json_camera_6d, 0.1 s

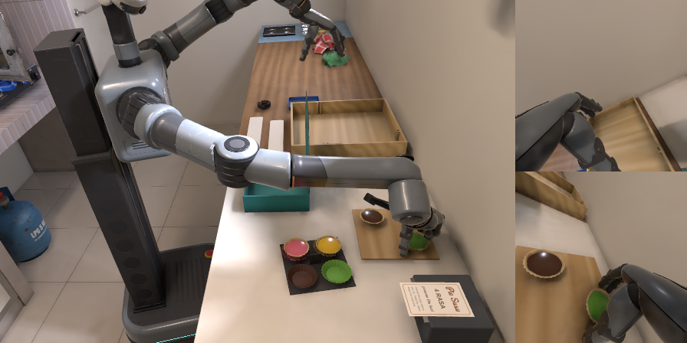R 380 165 911, 9 81 58, 75 -44 50, 77, tips 17 -1 124, 28 93 125, 6 94 125, -13 40 66. L 193 -353 1135, 8 82 57, -98 17 -11, 96, tips 17 13 122, 29 -106 123, 6 -107 125, -18 -107 121. Base. Camera 712, -8 -82 -57
{"right": {"position": [0.380, 0.165, 0.911], "rotation": [-0.659, -0.389, 0.643, 0.746, -0.444, 0.496], "gripper": 0.077, "thumb": [0.017, -0.001, 0.124], "index": [0.028, 0.093, 0.125], "middle": [0.006, 0.094, 0.125], "ring": [-0.013, 0.040, 0.066]}, "left": {"position": [0.193, -0.353, 1.135], "rotation": [0.193, 0.551, -0.812, -0.978, 0.174, -0.114], "gripper": 0.096, "thumb": [0.017, 0.013, 0.122], "index": [0.029, -0.106, 0.123], "middle": [0.006, -0.107, 0.125], "ring": [-0.018, -0.107, 0.121]}, "base": [0.000, 0.000, 0.000]}

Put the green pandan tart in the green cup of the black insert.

{"right": {"position": [0.380, 0.165, 0.911], "rotation": [-0.659, -0.389, 0.643, 0.746, -0.444, 0.496], "gripper": 0.071, "thumb": [0.017, 0.004, 0.124], "index": [0.027, 0.087, 0.125], "middle": [0.006, 0.088, 0.125], "ring": [-0.013, 0.040, 0.066]}, "left": {"position": [0.193, -0.353, 1.135], "rotation": [0.192, 0.550, -0.812, -0.978, 0.174, -0.114], "gripper": 0.096, "thumb": [0.017, 0.013, 0.122], "index": [0.029, -0.106, 0.123], "middle": [0.006, -0.107, 0.125], "ring": [-0.018, -0.107, 0.121]}, "base": [0.000, 0.000, 0.000]}
